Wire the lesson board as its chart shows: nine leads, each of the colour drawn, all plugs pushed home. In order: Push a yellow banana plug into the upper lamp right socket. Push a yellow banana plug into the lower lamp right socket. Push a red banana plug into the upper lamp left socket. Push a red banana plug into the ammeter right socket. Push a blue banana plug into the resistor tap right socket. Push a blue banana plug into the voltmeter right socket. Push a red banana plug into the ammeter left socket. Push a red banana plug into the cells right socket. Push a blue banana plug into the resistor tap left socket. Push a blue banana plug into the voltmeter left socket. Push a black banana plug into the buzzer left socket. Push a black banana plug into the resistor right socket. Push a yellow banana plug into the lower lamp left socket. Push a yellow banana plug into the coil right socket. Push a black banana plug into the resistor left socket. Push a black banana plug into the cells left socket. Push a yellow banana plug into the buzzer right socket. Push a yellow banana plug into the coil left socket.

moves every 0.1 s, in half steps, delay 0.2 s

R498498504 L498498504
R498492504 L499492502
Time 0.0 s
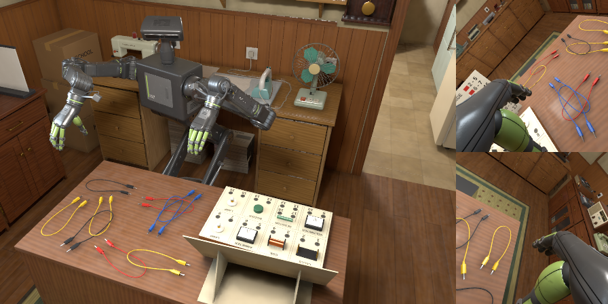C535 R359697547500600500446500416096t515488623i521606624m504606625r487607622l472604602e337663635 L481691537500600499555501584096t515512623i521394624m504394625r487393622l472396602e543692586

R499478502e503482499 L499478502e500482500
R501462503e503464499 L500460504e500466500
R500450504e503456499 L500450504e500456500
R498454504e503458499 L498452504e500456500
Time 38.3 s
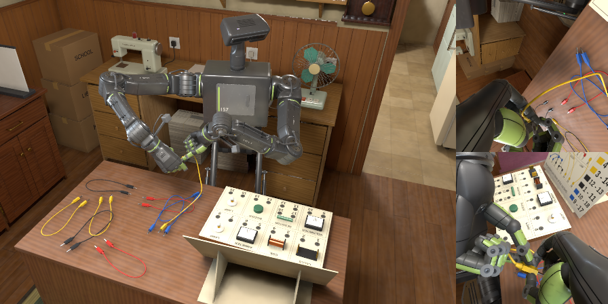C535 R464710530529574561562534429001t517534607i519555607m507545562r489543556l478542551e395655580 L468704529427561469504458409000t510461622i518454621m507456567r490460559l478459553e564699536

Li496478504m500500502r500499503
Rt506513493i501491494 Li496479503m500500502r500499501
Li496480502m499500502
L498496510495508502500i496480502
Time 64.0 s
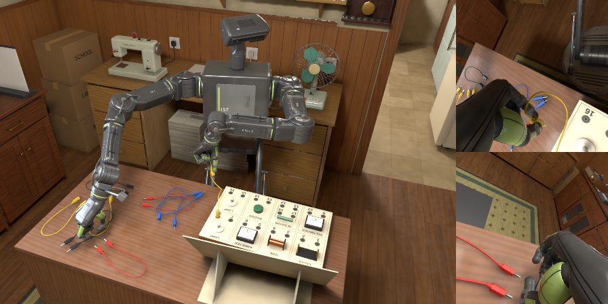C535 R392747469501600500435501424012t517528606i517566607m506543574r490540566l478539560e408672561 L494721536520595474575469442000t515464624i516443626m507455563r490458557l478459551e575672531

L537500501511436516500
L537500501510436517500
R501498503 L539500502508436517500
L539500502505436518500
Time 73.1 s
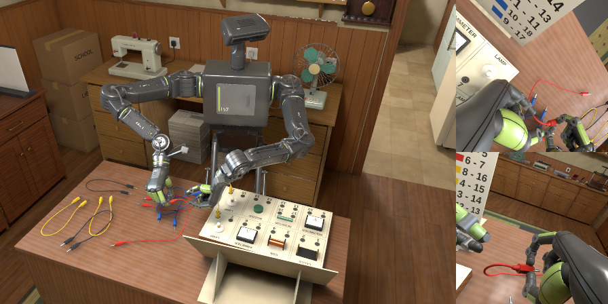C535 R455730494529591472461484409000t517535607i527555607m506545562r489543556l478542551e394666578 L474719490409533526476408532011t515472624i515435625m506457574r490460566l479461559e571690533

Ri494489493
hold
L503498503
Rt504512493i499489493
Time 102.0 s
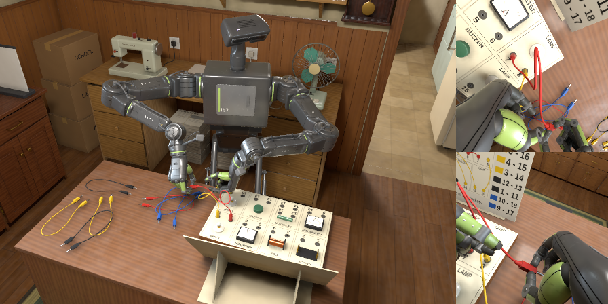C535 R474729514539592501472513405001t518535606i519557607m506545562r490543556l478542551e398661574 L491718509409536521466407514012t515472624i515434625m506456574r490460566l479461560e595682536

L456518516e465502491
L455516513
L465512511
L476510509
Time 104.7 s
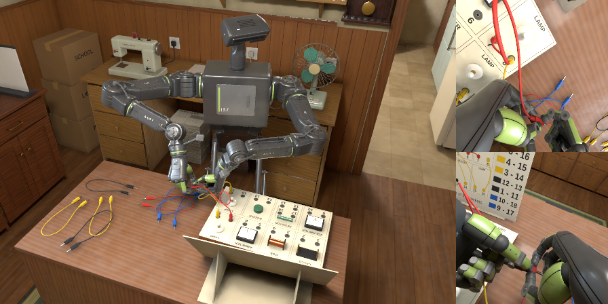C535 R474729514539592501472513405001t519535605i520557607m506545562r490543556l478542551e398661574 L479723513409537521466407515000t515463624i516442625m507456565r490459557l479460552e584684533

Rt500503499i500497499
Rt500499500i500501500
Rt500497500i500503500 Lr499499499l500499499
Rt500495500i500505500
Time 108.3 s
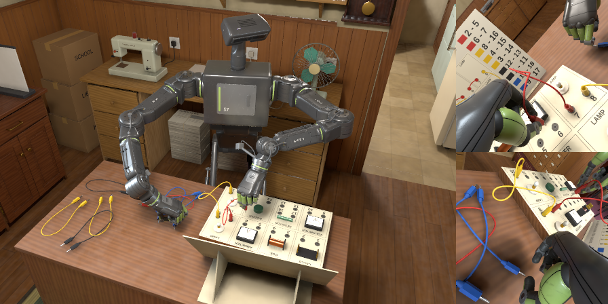C535 R458751494500600500599500512012t517528607i518566607m506543574r490540566l479539560e415684557 L523732494501600499558500582000t515463624i516442625m507455563r490457556l478458551e609673541

R501498503 L499522502
hold
hold
hold
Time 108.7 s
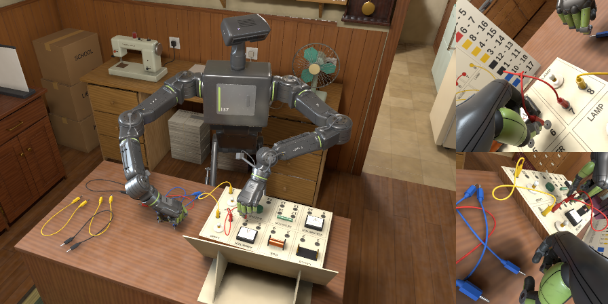C535 R458751494500600500599500512012t517528607i518566607m506543574r490540566l479539560e415684557 L523738494501600500558500582000t515463624i516442625m507455563r490457556l478458551e608677541

hold
hold
hold
hold
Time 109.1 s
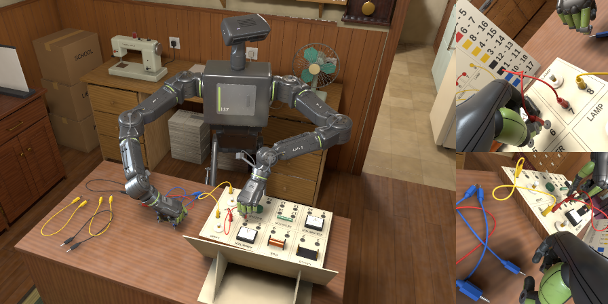C535 R458751494500600500599500512012t517528607i518566607m506543574r490540566l479539560e415684557 L523738494501600500557500582000t515463624i516442625m507455563r490457556l478458551e608677541

hold
L502504501494500504500
L503510503490500509500
L502508505492500508500
L503502503
L500504500
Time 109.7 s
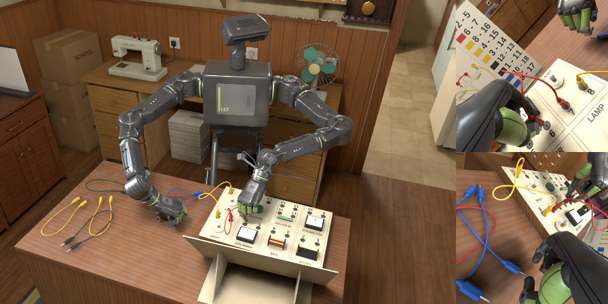C535 R458751494500600500599500512012t517528607i518566607m506543574r490540566l479539560e415684557 L523740494496600495557507582000t515463624i516442625m507455563r490457556l478458551e611680542

L501506498
L501506498
L501504498
L500506500
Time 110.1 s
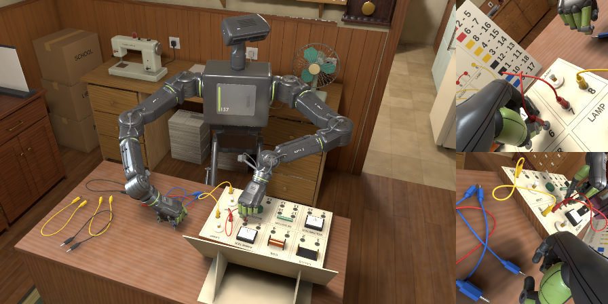C535 R458751494500600500599500512012t517528607i518566607m506543574r490540566l479539560e415684557 L523741493496600494557507582000t515463624i516442625m507455563r490457556l478458551e610680542

L501506503
L501504503
hold
hold
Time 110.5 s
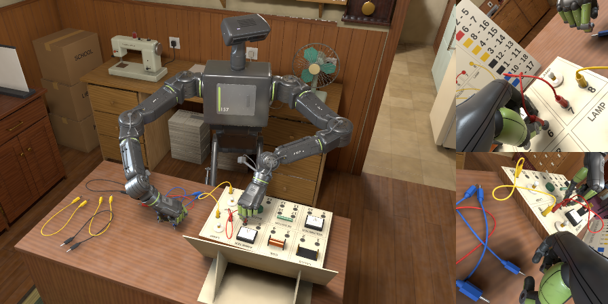C535 R458751494500600500599500512012t517528607i518566607m506543574r490540566l479539560e415684557 L523742493496600494557507582000t515463624i516442625m507455563r490457556l478458551e610681542

L501508503
L501514503
L503518503t503477491i504522490
L503518503
L503518503
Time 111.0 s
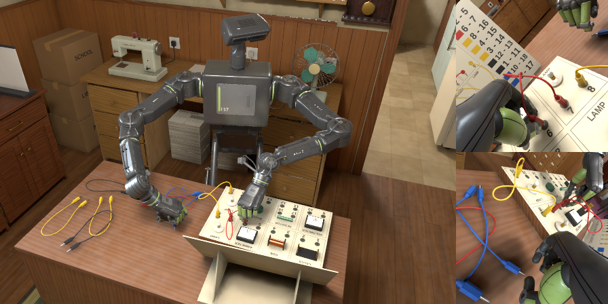C535 R458751494500600500599500512012t517528607i518566607m506543574r490540566l479539560e415684557 L523744493496600494557507582000t515462624i516442625m507455563r490457556l478458551e610683542

L503522503e496508498
L503526503e496508498
L505528504e496508498
L503522503e498506499
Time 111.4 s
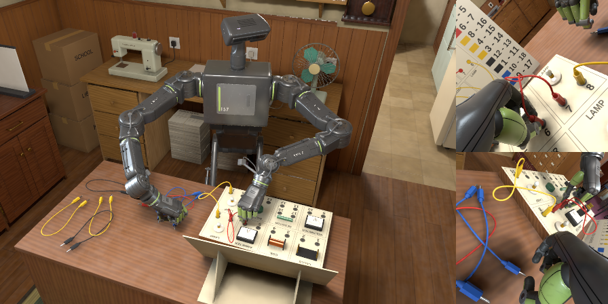C535 R458751494500600500599500512012t517528607i518566607m506543574r490540566l479539560e415685557 L523746493496600494557508582000t514463624i516442625m507455563r490457556l478458551e610683542

Le497512501
hold
hold
R504524511500498500500 L503510503
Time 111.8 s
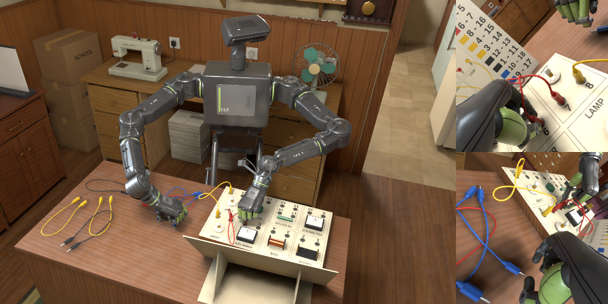C535 R458751494500600500599500512012t517528607i518566607m506543574r490540566l479539560e415684556 L523746493495600493557508582000t514463624i516442625m507455563r490457556l478458551e610683542

R505546519 L504502502t504478491i504521491
R504548517 L502498501t503485494i503515494m500500502r500501502l500501501
R502536510498500499500t500505500i500495500 L502496501t501498499i500503499m500503504r500501504l501502505
R502524505 Lt500507500i499494500m500501509r500503507l501503506
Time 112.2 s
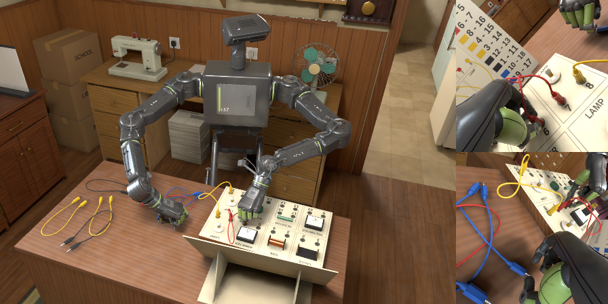C535 R458758496500600500599500513012t517528607i518566607m506543574r490540566l479539560e415689558 L523746493496600494557507582000t514463624i516442625m507455563r490457556l478458551e610683542

R501512503i500495500 Lt501508501i499493501r500502507l501501504
Ri500496501 Lt500507501i499493501m499499505l500500502
Ri500496501 L501494503t500504500l500500502
Rt500502500i500496501 L499476502t500501500i500499500m500500502r500500502
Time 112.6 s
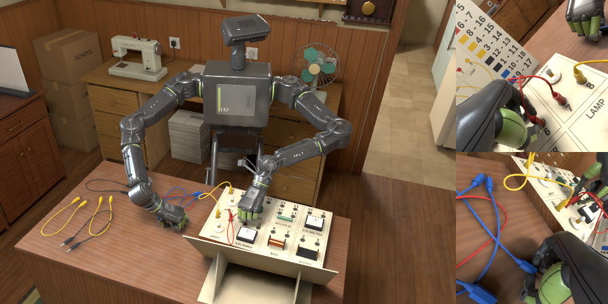C535 R459762497500600499599500513005t517532606i518561607m506543574r490540566l479539560e415690558 L524746493496600494557507582009t515470624i515436625m507456572r490460564l479461556e610683542

Rt500499500i500496501 L499452502l501500502
Rt500502499i500498499l500500499 L497434501m500500501
Rt501507497i501494497m500500497r500500497l501501498 L498428499e503456497
Rt501512494i502491494l501500497e504500495 L497438501l500500501
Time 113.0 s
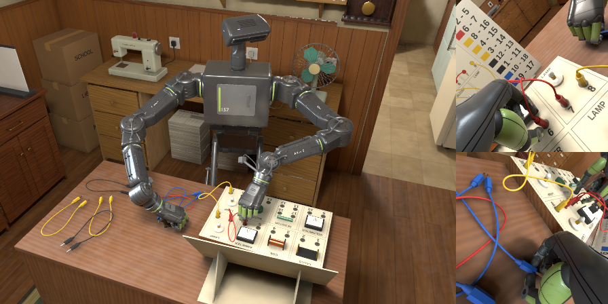C535 R459762497501600499599499513004t517532607i518558608m506543574r490540566l478539560e415690558 L524739493496600494557507582012t515472625i515434626m506456574r490460566l479461559e611678542

R496502505m500500497r500500497l501500497 L499454502e503474499
R499482502t502511495i502490496m500500497r500500497 L500470500
R501460503m500500497r500500497l501500497e491478500
R502438501m500500497r500500497e488464502
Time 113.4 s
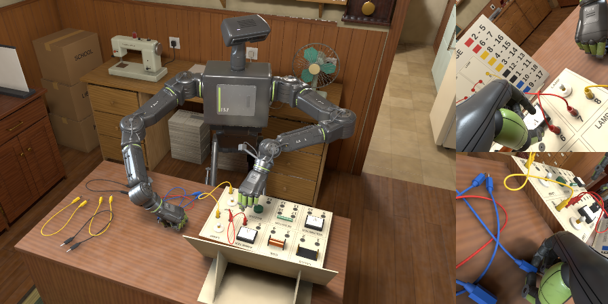C535 R458762497500600500599500513001t517535605i519558606m506543571r490540563l479539557e414690558 L523727493496600494557507582012t515472625i515434626m506456574r490460566l479461560e611672542

R500436504
R501458503t501511494i501490495m500500497r500501497l500500498
hold
Rm500500497l500501498
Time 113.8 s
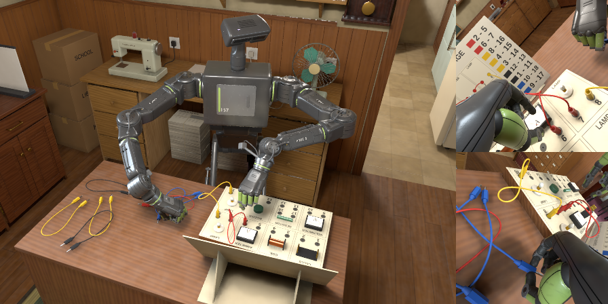C535 R459750497500600499599500513001t518535606i519557607m506544567r491540560l480539554e412683559 L523727493496600494557507582012t515472625i515434626m506456574r490460566l479461560e611672542

R499498502
R498494504m500501498r499501499l500501499
R497472507502506496500
R493442510502512494500
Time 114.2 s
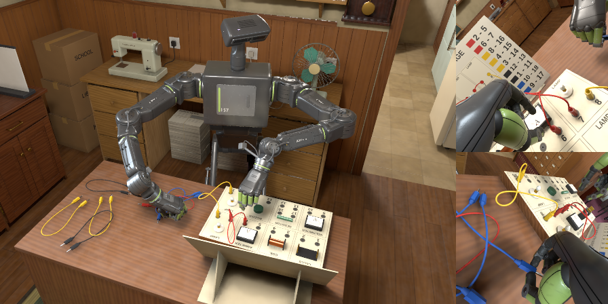C535 R458750497500600500599500513001t518535606i519557607m507544564r491541558l479540552e411683559 L523727493496600494557507582012t515472625i515434626m506456574r490460566l479461560e611672542

R487416514503518493500r500501499l500501499
R484396517507522490500e464458532
R482388521507524488500e464452532
R484384521506524487500e465454539
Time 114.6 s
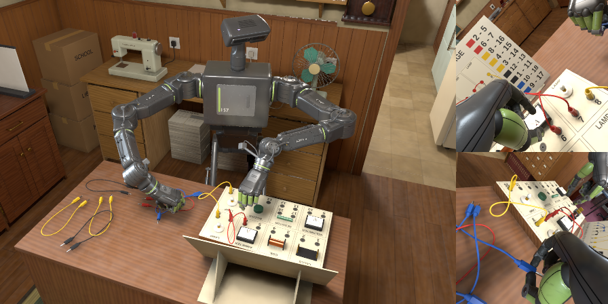C535 R456736499505600502600495502001t518535606i519557607m506545563r490542556l478541551e404677565 L523727493496600494557507582012t515472625i515434626m506456574r490460566l479461560e611672542

R484386521506524487500
R483382519505524489500
R482386521505524489500t501512494i502489494r500501500
R484384521504524486500e480468537
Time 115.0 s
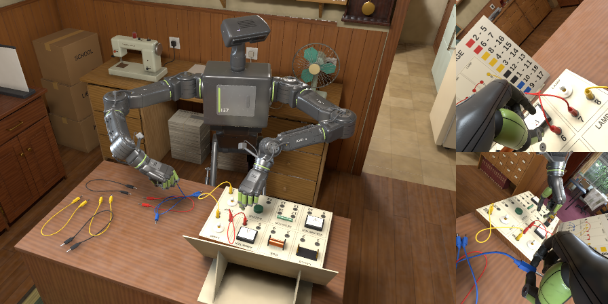C535 R453711503515599504598486484001t518535606i519557607m506545563r490542556l478541551e397668574 L523727493496600494557507582012t515472625i515434626m506456574r490460566l479461560e611672542

R484384521502524486500e482466536
R484384521501524487500e486470533
R484386521501524487500e488470532
R484386521501524487500
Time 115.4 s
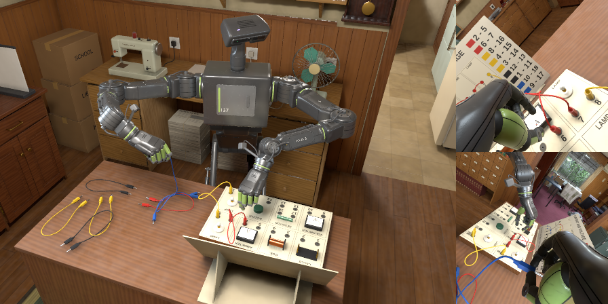C535 R449686508525597502591477465000t518535606i518557608m506545563r490543556l478541551e392661583 L523727493496600494557507582012t515472625i515434626m506456574r490460566l479461560e611672542

R484388521501524487500
R485394520501522487500
R488414517500518491500
R494436513501514494500
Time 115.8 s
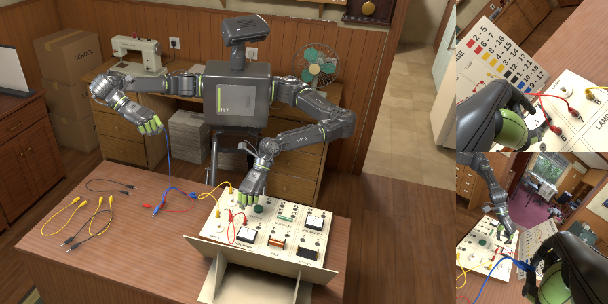C535 R445661512534594497581469449000t518536606i518557608m506545563r490543556l478541551e391655588 L523727493496600494557507582012t515472625i515434626m506456574r490460566l479461560e611672542

R499464508500508496500
R500486504
hold
hold
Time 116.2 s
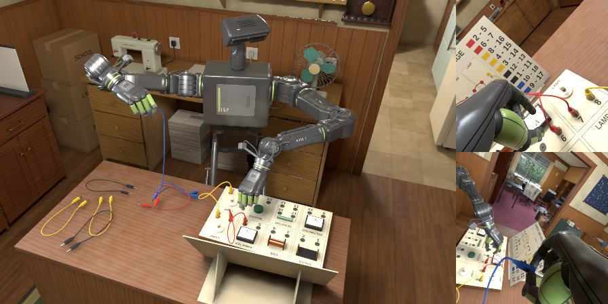C535 R444650514538592494574466443000t518536606i518557608m506545563r490543556l478541551e390654590 L523727493496600494557507582012t515472625i515434626m506456574r490460566l479461560e611672542

hold
hold
hold
R506498502
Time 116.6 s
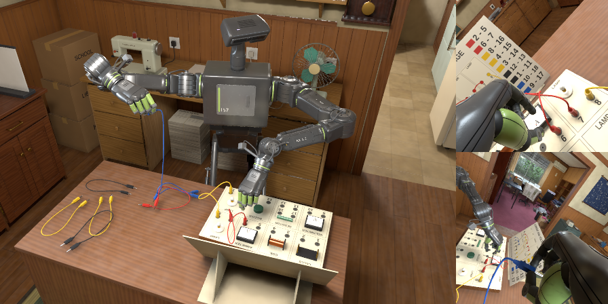C535 R444650514538592494574466443000t518536606i518557608m506545563r490543556l478541551e390654590 L523727493496600494557507582012t515472625i515434626m506456574r490460566l479461560e611672542

Ri503488493
hold
hold
hold
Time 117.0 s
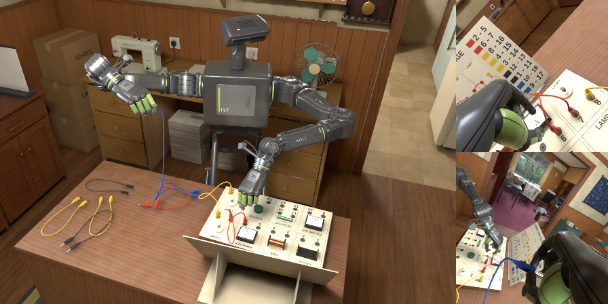C535 R444650514538592494574466443000t518535606i518557608m506545563r490543556l478541551e390654590 L523727493496600494557507582012t515472625i515434626m506456574r490460566l479461560e611672542

hold
hold
hold
hold
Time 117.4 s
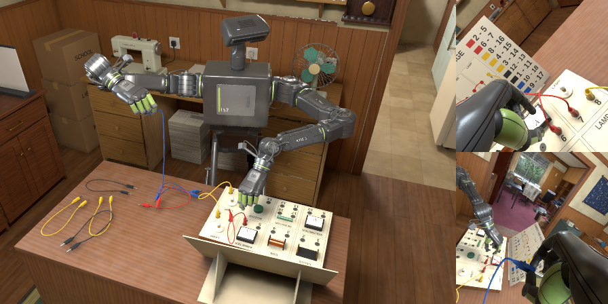C535 R444650514538592494574466443000t518535606i518557608m506545563r490543556l478541551e390654590 L523727493496600494557507582012t515472625i515434626m506456574r490460566l479461560e611672542

hold
hold
hold
hold
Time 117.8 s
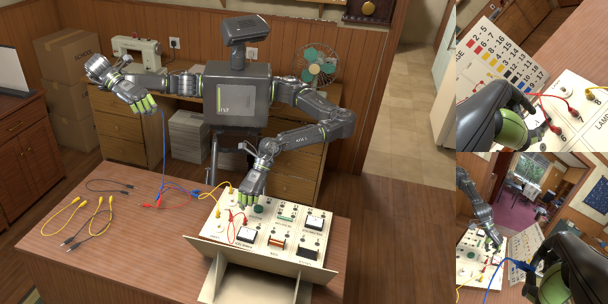C535 R444650514538592494574466443000t518535606i518557608m506545563r490543556l478541551e390654590 L523727493496600494557507582012t515472625i515434626m506456574r490460566l479461560e611672542

hold
hold
hold
hold
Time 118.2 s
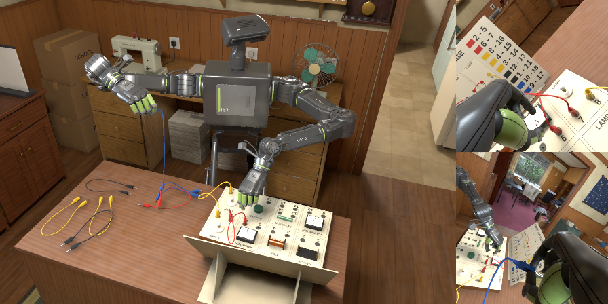C535 R444650514538592494574466443000t518535606i518557608m506545563r490543556l478541551e390654590 L523727493496600494557507582012t515472625i515434626m506456574r490460566l479461560e611672542

hold
hold
R503512503
R503516503t501511495i503488492
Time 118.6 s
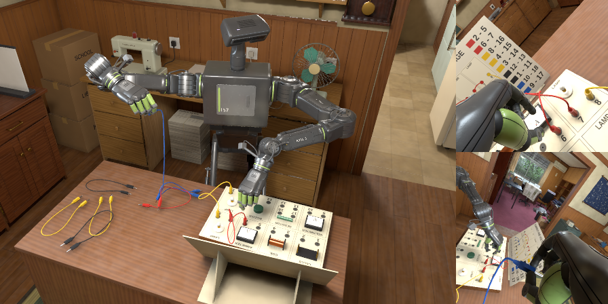C535 R444650514538592494574466443000t518535606i518557608m506545563r490543556l478541551e390654590 L523727493496600494557507582012t515472625i515434626m506456574r490460566l479461560e611672542

R501474503e507482494
R504434502
R506474502
R504528502
